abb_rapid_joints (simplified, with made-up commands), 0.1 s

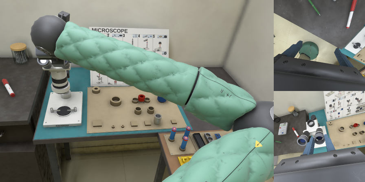R joints 103 51 -84 126 65 -75 65, 738 -133 319, 70 18 -69, 24 -97 -1, 34. L joints 91 53 -72 116 -81 106 -86, 671 238 255, 0 0 -100, 50 -87 0, 110. Torso joints 558. Camera 117 -381 680, 81 0 -59, 7 -99 10
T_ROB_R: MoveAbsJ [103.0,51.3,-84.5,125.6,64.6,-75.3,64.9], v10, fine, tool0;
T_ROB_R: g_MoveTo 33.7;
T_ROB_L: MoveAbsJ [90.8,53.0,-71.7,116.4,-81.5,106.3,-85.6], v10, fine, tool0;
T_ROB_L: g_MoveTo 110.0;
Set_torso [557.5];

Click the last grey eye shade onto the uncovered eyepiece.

T_ROB_R: MoveAbsJ [103.1,51.1,-84.9,125.3,64.9,-75.0,64.9], v30, fine, tool0;
T_ROB_R: g_MoveTo 23.7;
